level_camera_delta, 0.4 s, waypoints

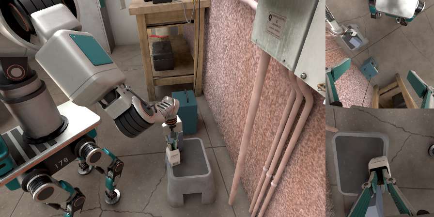R -15 784 717, 0 100 0, -95 0 -30, 17. L -240 144 982, 0 100 0, -74 0 67, 144. Camera 1129, -5 59 80, 100 9 0

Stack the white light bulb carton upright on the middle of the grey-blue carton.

R500471500500500500500 L500500500501500499500
